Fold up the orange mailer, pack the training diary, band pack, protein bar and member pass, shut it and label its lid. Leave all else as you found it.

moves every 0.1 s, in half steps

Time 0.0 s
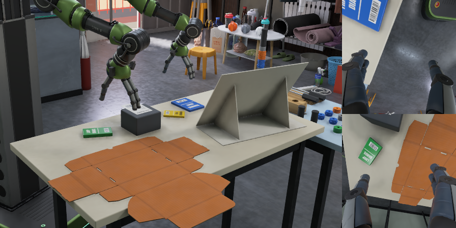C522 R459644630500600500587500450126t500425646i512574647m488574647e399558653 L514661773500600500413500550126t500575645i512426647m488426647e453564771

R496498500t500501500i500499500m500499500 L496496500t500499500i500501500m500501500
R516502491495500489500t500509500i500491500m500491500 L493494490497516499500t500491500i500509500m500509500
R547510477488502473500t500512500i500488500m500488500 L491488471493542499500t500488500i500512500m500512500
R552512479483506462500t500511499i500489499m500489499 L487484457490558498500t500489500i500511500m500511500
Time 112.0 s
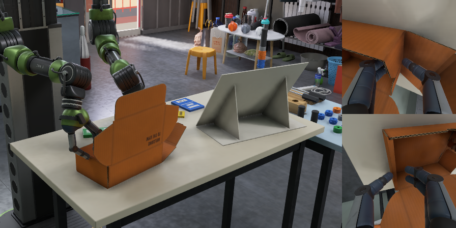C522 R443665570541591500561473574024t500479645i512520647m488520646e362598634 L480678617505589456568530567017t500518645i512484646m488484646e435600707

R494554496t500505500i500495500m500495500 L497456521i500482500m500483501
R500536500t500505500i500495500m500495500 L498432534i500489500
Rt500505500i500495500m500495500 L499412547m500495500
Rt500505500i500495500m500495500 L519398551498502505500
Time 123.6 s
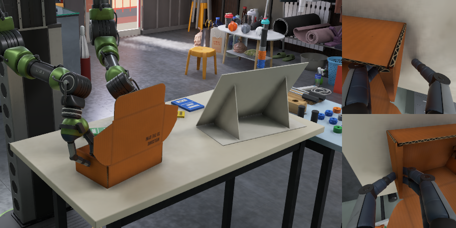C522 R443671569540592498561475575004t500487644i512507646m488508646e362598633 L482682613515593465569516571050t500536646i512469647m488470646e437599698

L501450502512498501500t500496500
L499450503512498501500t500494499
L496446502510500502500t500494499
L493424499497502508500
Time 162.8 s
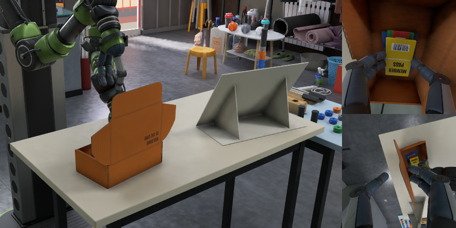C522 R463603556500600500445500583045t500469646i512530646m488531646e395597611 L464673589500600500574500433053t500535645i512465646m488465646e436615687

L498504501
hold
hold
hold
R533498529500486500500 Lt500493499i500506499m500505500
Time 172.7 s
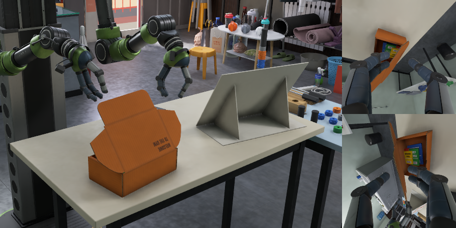C522 R449618577553579470451558566039t500471646i512527646m488528647e344619646 L506629612491591461590490457040t500529646i512472647m488472646e444617700

R460518360570502519500
R474534356566504520500 L498498501
R498552360562504520500
R509552395547504516500
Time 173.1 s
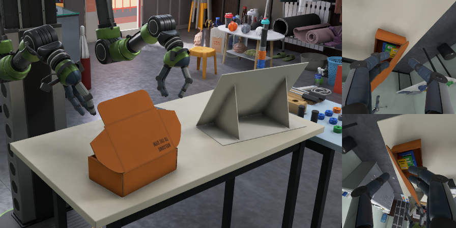C522 R445623556544590499448526581040t500471646i512528646m488528647e362616626 L506629612491591461590490457040t500529646i512472647m488472646e444617700

R510532440526502510500
hold
hold
R498498505
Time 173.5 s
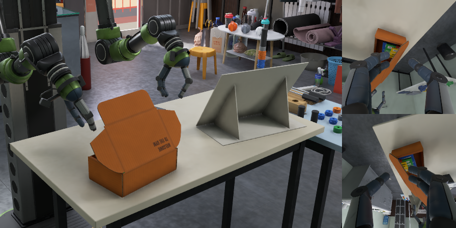C522 R446629546539591514448509585040t500471646i512528646m488528647e367612617 L506629612491591461590490457040t500529646i512472647m488472646e444617701

hold
hold
hold
R502500499 L502500499
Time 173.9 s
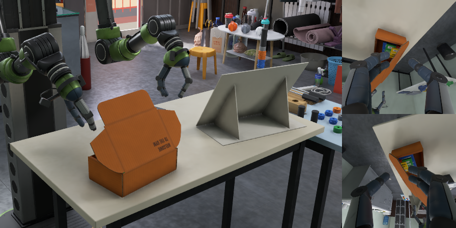C522 R446629546538591514448509585040t500471646i512528646m488528647e367612617 L506629612491591461590490457040t500529646i512472647m488472646e444617701

R501500502
R501500502
hold
hold
hold
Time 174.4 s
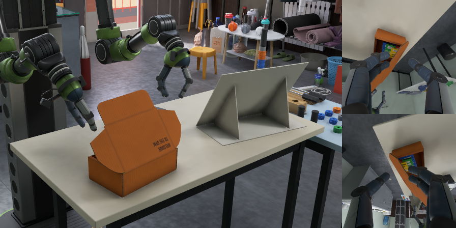C522 R447629546539591513448510585040t500471646i512528646m488528647e367612617 L506629612491591461590490457040t500529646i512472647m488472646e444617700

R501526506481502478500t500506500i500495500m500495500 L495528498478496481500t500495500i500505500m500505500
R504552514462504456500 L491554495457492463500
R502558519455506450500t500506500m500495500 L485568500448492453500t500495500i500505500m500505500
R497532517469506466500t500506500i500496500m500495500 L484554503451492454500t500495500i500505500m500505500
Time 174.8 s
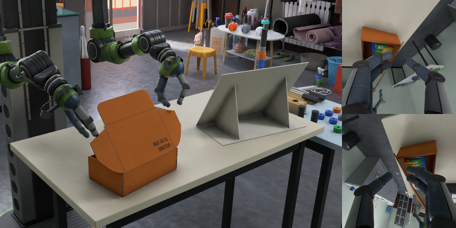C522 R448636547557582497454535581028t500477646i512523646m488523647e358617628 L506637611510581442587465465030t500524646i512477646m488477646e434619712

Rt500506500i500496500m500495500 L487548501458494460500t500495500i500505500m500505500
R501504502496502495500t500506500i500496500m500495500 L490546498463494466500t500495500i500505500m500505500
R504504498t500506500i500496500m500495500 L491534495475498478500t500495500i500505500m500505500
Rt500506500i500496500m500495500 Lt500495500i500505500m500505500
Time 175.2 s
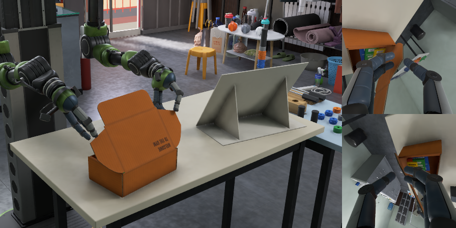C522 R448637547560580493456540581016t500485646i512518646m488517647e355618632 L505643610525566429580444477018t500518646i512483647m488483646e425619723

Rt500506500i500496500m500495500 Lt500495500i500505500m500505500
Rt500506500i500496500m500495500 Lt500495500i500505500m500505500
Rt500506500i500496500m500495500 Lt500495500i500505500m500505500
Rt500505500i500496500m500495500 Lt500495500i500505500m500505500
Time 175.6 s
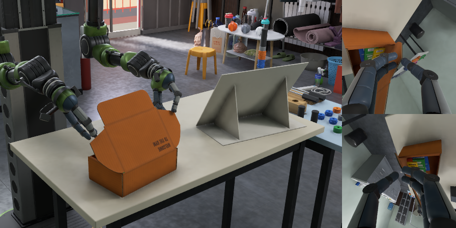C522 R448637547560580493457540581005t500491646i512514646m488512647e355618633 L504643610525565428579444477008t500513646i512488647m488488647e425618724

Ri500496500m500495500 Lt500499500i500505500m500505500
Ri500496500m500495500 Li500505500m500500499
R498498501i500495500m500495500 L499500503t500498499i500503500m500501499
Ri500495500 Lt500492497i500503498m500504498
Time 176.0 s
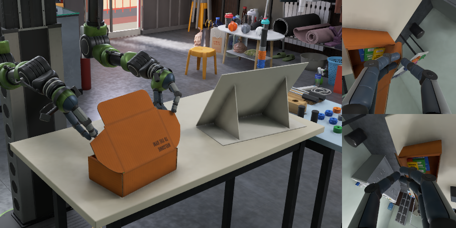C522 R448637547560580493457540581000t500494646i512509647m488506647e355618633 L504643610525565428579444477004t500512646i512494647m488489647e425618724

Ri500495500 Lt500488495i500505497m500509497
Rt500502499i500499500m500498499 Lt500486494i500507496m500512496
Rt500505498i500498499m500496498 L499498503
Rt500508496i500496498m500494497 Lt500489495m500512495
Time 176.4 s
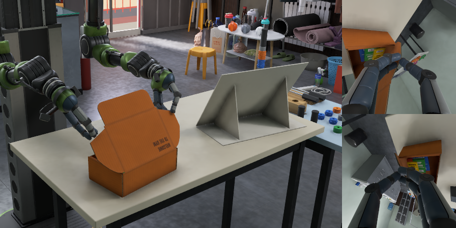C522 R448637547560580493457540581000t500496645i512506646m488504646e355618633 L504643610525565428579444477000t500509645i512496645m488490647e425618724

R499498503t500510495i500494497m500491497
Rt500504498i500498499m500496499
Rt500501500i500501500m500498500
Rm500498499 L499498503500500500500
Rm500498499
Rt500501499
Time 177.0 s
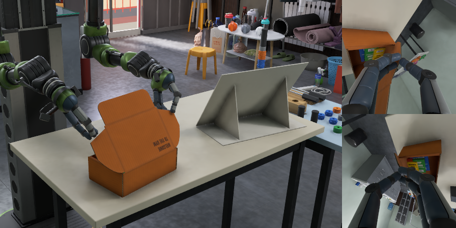C522 R448637547560580493457540581000t500496645i512507646m488504647e355618633 L504643610525565428579444477000t500509645i512496645m488490646e425618724

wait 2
Rt500502499i500499500
R498498501503500501500 Lt500492497i500504498m500509497
R497496499510502508500t500496500i500504500m500504500 Lt500497499i500501499m500503499
R498496495522506519500t500485501i500514501m500513500 Lt500501500i500499500m500499500
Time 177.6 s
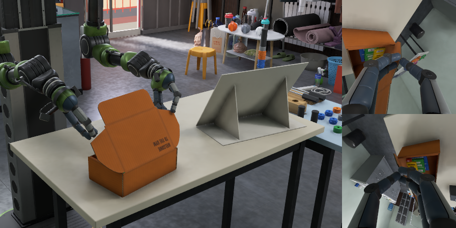C522 R448637547558581495456536582000t500494645i512508646m488506647e356618632 L504643610525565428579444477000t500510645i512495645m488490647e425618724

R496496491529508524500t500482501i500519501m500521500 Lt500502500i500498500m500498500
R496496491532510527500t500481500i500516500m500519500 Lt500503500i500497500m500497500
R498500495 L504502498504502505500t500504500i500496500m500496500
R502502499511504510500 L505506498509506509500t500513500i500486501m500489500
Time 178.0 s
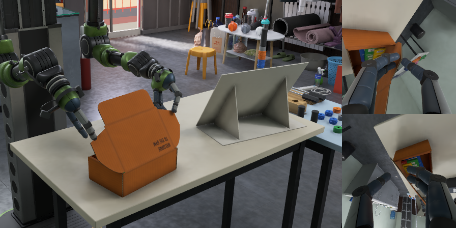C522 R447637546547588506457517588036t500473645i512526646m488526647e362615624 L505644610524566429580445476009t500514645i512491645m488486647e425618724

R503508503i500502500 L509508491514512516500t500515500i500482501m500486500
R506512504 L512512488518516520500i500485501m500489500
R508518503 L514514483521520526500i500491501
R512524501 L516516482524522529500
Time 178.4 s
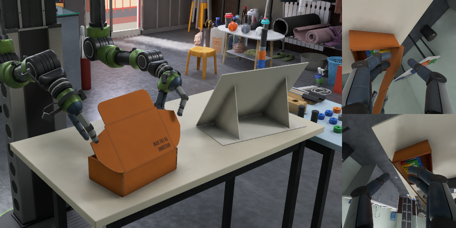C522 R448640546546589507457516589038t500472645i512527646m488527647e363615623 L507647608509575435583459463037t500528645i512475646m488474647e429619717

R516530501 L516516482525522530500
R519534502 L515514484524520529500i500499500
R517530503500500500500 L514512487520518524500
R511522504 L509508491515514519500
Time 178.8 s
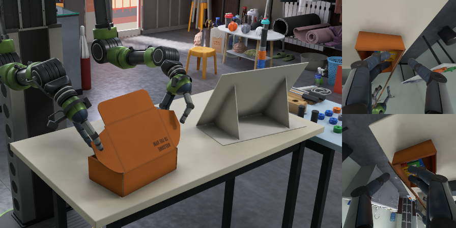C522 R452645546546589507456516589038t500472645i512527646m488527647e364615624 L509650605488583445583478449038t500528645i512473647m488473647e439618707

R505512502 L505504496509508511500
hold
L498500501
hold
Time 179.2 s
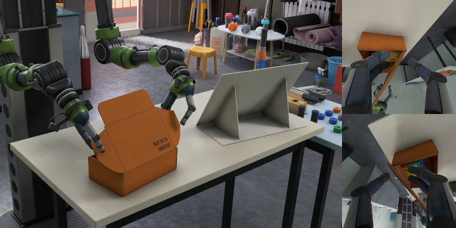C522 R452646546546589507457516589038t500472645i512527646m488527647e364615624 L509650605484584448583483447038t500528645i512473647m488473647e443618704

hold
R499498498t500504500i500496500m500496500 Lt500496500i500504500m500505500
R500496496m500495500 L499500503498498501500t500495500i500505500
Rt500504500i500495500m500495500 Lt500495500i500505500m500506500
Rt500504500i500496500m500495500 L497500503t500495500i500505500m500506500
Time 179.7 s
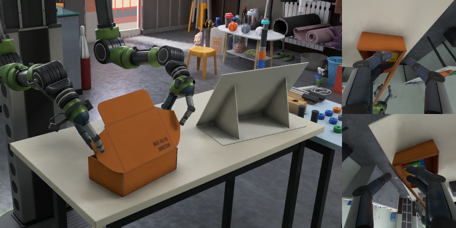C522 R452646546546589507457516589030t500476645i512523646m488523647e364615623 L509650605484584447583483447029t500524645i512478647m488478647e442618704

Rt500504500i500496500m500495500 Lt500495500i500505500m500506500
Rt500504500i500496500m500495500 Lt500495500i500505500m500506500
Rt500504500i500496500m500495500 L498498501t500495500i500505500m500506500
Rt500504500i500496500m500495500 Lt500495500i500505500m500506500
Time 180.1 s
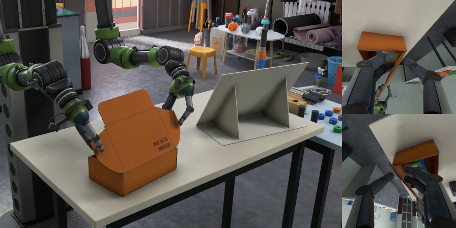C522 R452646546546589507457516589020t500480645i512518646m488517647e364615623 L509650605484584447583482448017t500518645i512483647m488485647e442618704

Rt500504500i500496500m500495500 Lt500495500i500505500m500506500
Rt500504500i500496500m500495500 Lt500495500i500505500m500506500
Rt500504500i500496500m500495500 Lt500495500i500505500m500506500
R500498500502502499500t500504500i500495500m500494500 L498498501499498503500t500500499i500505500m500501499
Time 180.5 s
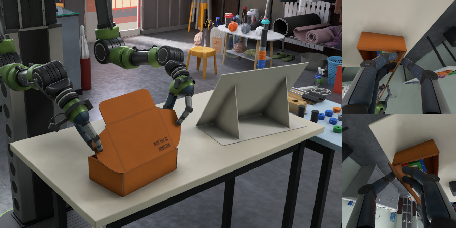C522 R452646546546589507457516589011t500485645i512514646m488512647e364615623 L509650605484584447583482447006t500513646i512489647m488490648e442618704

R504496498510516493500t500499500i500495500m500500499 L501494497495486509500t500501500i500505500m500501499
R508490494521530488500i500495500m500500499 L504490494490470516500i500505500
R514486492526542490500i500495500 L505486491489456520500t500493498i500503498m500506498
R516484493529548496500i500495500 L501486488491446524500t500487494i500506496m500510496
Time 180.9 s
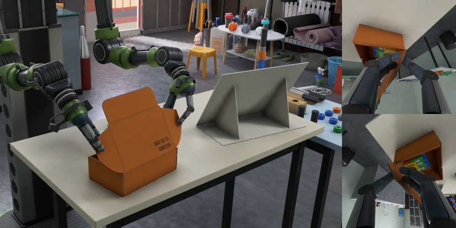C522 R454645545551586509470508595010t500483646i512508647m488513647e365614622 L510649604486580442591487460004t500514646i512495646m488490647e441618705

R516486501529552500500t500503499i500499499m500497499 L491486491495438527500t500483492i500508495m500514494
R513488514530558499500t500510496i500496497m500493497 L481490491494430531500t500485493
R508492527531564497500t500515494i500493496m500489496 L466494493492424535500t500487494i500504498m500515494
R507496539533568490500t500516493i500492496 L457496493484420538500
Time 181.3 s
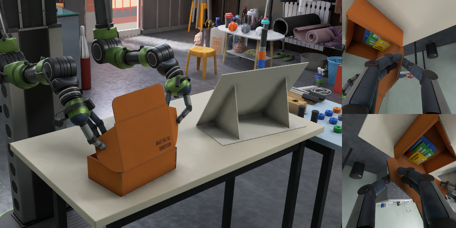C522 R456643546554584506503491600003t500486644i512503644m488510646e368613621 L508648602496576435600503498000t500511644i512498643m488492647e439618706

R508500547531570481500t500513495i500495498m500490496 L449498488479418536500m500513495
R514500551529572476500m500490496 L448498482472414530500m500511495
R521500550522574470500t500510496i500496498 L446500474467412524500
R526502548516572468500i500495497 L451500470466416518500i500507497
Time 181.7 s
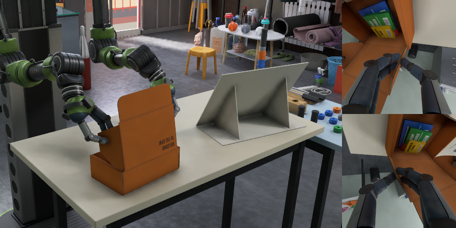C522 R458643553565576495541472587000t500489643i512502644m488509646e366615627 L500648599517567428587525544000t500510644i512496644m488494646e435619708

R520502535509552476500i500494497 L467498475475440512500
R511500519505528487500 Lt500488495i500510496m500509496
hold
hold
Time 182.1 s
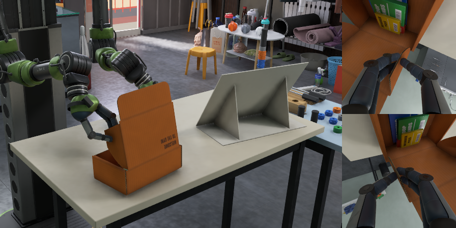C522 R461643556569570482556464574000t500489643i512502644m488508645e365616631 L497648596533560427571534561000t500510644i512495645m488494646e435619706

L496498502500500500500
hold
Rt500509497i500492496m500493497 Li500511494
R500498504497500499500t500512495i500490495m500491496 L498500501496496500500t500486494i500513493m500511495
